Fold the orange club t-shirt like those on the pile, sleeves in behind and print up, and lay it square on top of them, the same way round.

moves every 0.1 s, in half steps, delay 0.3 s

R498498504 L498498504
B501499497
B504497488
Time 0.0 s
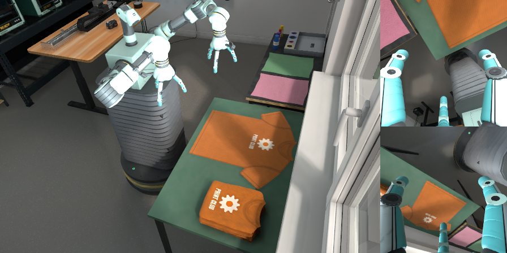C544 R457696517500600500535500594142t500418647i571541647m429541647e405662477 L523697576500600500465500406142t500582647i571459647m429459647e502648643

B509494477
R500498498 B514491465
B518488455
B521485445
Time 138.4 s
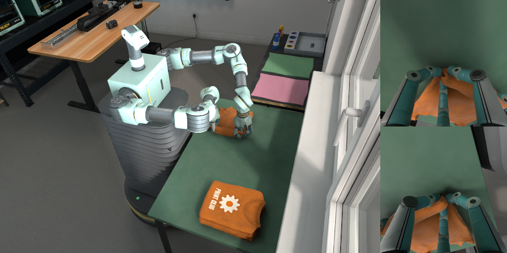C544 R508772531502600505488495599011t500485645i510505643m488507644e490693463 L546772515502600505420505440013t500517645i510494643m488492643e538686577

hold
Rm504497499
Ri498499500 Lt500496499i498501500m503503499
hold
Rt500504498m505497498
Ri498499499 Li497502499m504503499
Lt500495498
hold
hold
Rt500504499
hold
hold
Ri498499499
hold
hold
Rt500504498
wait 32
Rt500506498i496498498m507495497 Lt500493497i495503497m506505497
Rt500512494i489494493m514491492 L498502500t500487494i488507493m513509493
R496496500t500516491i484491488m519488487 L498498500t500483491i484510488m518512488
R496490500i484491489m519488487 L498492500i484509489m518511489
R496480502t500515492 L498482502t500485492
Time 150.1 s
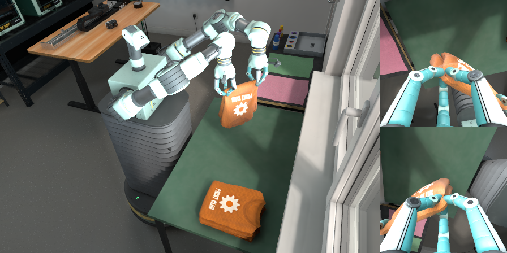C544 R525697507503600492417507556003t500489645i506504642m490506644e471643463 L562697525503600493492493401004t500513645i507498643m492495643e525647590

R515490453494472496500 L493490483492472495500
R516490451492472493500 L493490483494472494500
R518490451492474493500 L491490481494474494500
R518492451492474493500 L489490481494474494500
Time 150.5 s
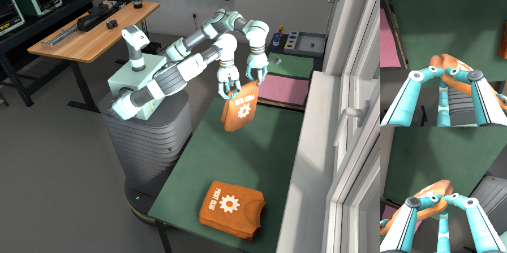C544 R528695498507599489409511540003t500489645i506504642m490506644e469642460 L562695522507599489510488401004t500513645i507498643m492495643e525647591

R518492451494474494500 L489492479492474493500t500485492
R518492451493472491500 L490492477492474493500
R518492451493472491500 L488494477493474491500
R515494455495474492500 L488492475495474492500m517510488
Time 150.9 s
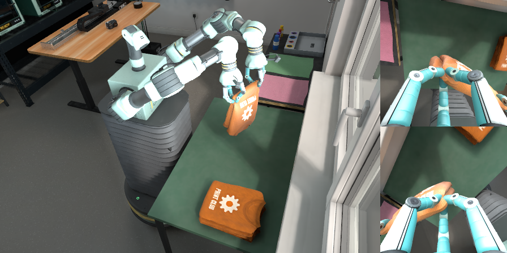C544 R532694490513598487404516524003t500489645i506504642m490506644e466642456 L561694519513598487526484405004t500513645i507498643m492495643e524646590

R515494455495476492500 L488494477495476492500i482508488
R515496459495478492500 L490494477494478494500
R515496463494480494500 L489496479494480494500
R512496469496482494500 L489496481496482494500
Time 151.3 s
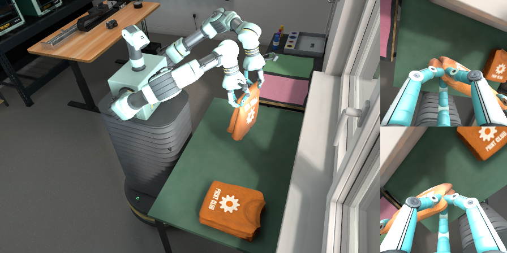C544 R535693482519597486402520509003t500489645i506504642m490505644e465642453 L560694515519597486538479410004t500512645i507497643m492495643e524646589

R510496473496486494500 L489498483496484494500
R508498476498488494500 L491498485498486494500
R505498480498488496500 L491498487498490496500
R505498482498490496500 L493496489498492496500
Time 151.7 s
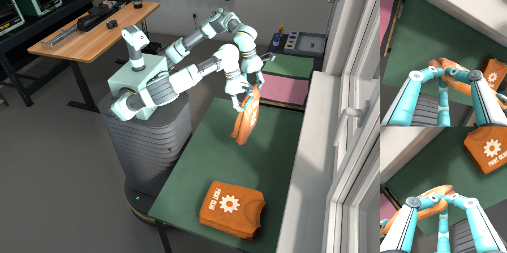C544 R539693474526596486403525494003t500489645i506504642m490505644e462644448 L559693511525596486550475417004t500512645i507497643m492495643e523644586

R503496486 L495498492498494498500
R500496494498496498500
hold
hold
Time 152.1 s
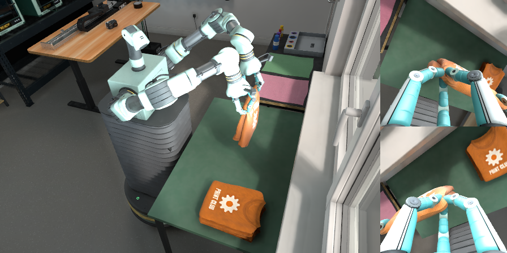C544 R541693470529595487405528487003t500489645i506504642m490505644e461645445 L558693508529595486554472421004t500512645i507497643m492495643e522644584

hold
hold
hold
R498498502 L498498504
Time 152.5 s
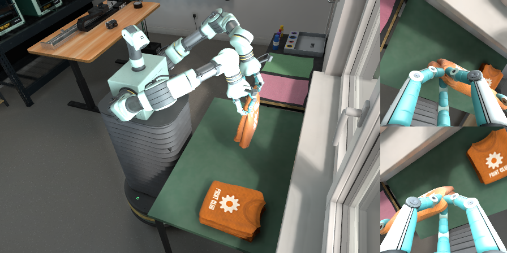C544 R541693470530594486405528486003t500489645i506504642m490505644e461645445 L558693508529595487555472422004t500512645i507497643m492495643e522644584

hold
L498496504500498498500
L498496502
hold
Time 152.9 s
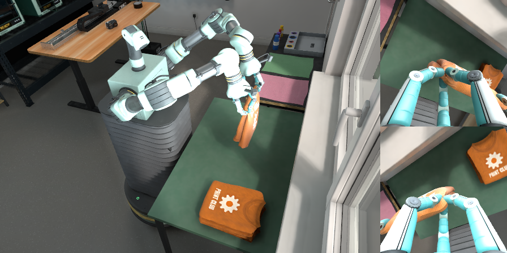C544 R541693470530594486405528486003t500489645i506504642m490505644e461645445 L558693508529595487555472421004t500512645i507497643m492495643e522644584

L498498500500500500500
hold
L498498502
hold
